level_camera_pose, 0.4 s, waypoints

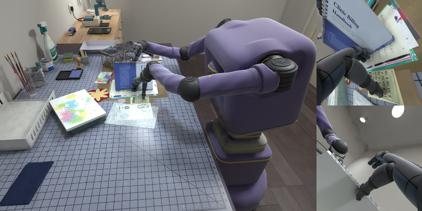R -124 463 1045, -32 39 -87, 6 -90 -43, 79, tips 17 -6 105, 26 89 107, 7 89 107. L -97 623 924, -24 94 -24, 56 -7 -83, 83, tips 17 11 104, 26 -92 107, 7 -92 107. Camera 646, 1 61 79, 100 -2 0
R469616511468539413506410457079t500500500i500500500m500500500 L476656481476594476556493417083t500500500i500500500m500500500

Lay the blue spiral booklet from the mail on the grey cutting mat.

R469618511468545417507413451068t500504501i500493500m500493500 Lm500501500
